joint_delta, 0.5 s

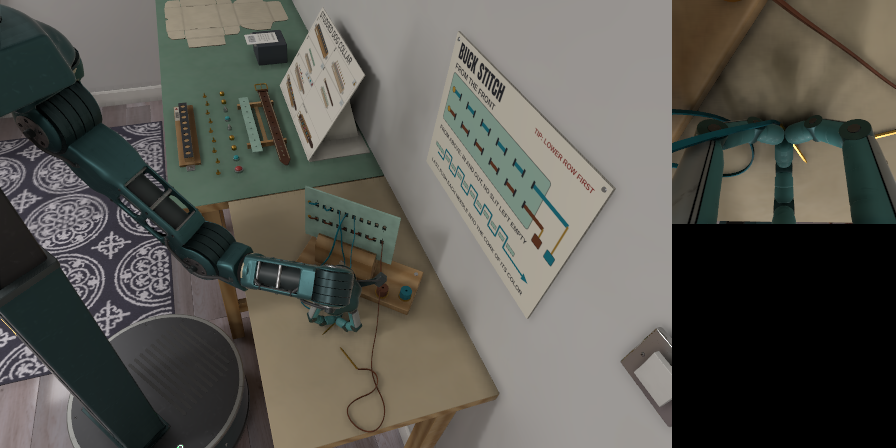R joints 78 42 65 42 -110 93, 254 -476 -2, 0 0 -100, -92 -40 0, 3, tips 0 -9 137, 9 5 137, -9 5 137. Torso joints 579. Base. Camera -194 -753 889, 56 37 -74, 59 -81 4

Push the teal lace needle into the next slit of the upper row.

R500500492498505496497t500509499i500500500m507495499 B500500500
